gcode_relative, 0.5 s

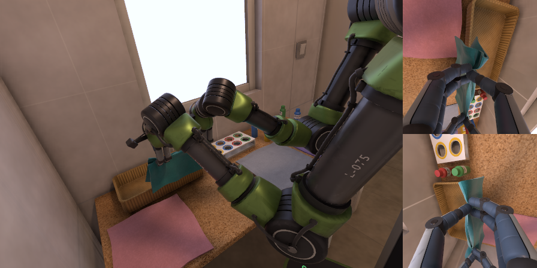R 528 32 184, 30 -14 -94, -85 41 -33, 0, tips 0 -5 141, 12 7 144, -12 7 144. L 595 165 185, 30 -14 -94, 85 -41 33, 0, tips 0 2 141, 12 -5 144, -12 -4 143. Base. Camera 171 510 517, 52 -72 -45, -84 -52 -13

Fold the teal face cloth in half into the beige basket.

T1 G91 G1 X-28.0 Y-38.4 Z-11.2 A-0.8 B-1.2 C-0.4 S0.0
T2 G91 G1 X-28.0 Y-38.7 Z-10.9 A-0.5 B-1.4 C0.0 S0.0
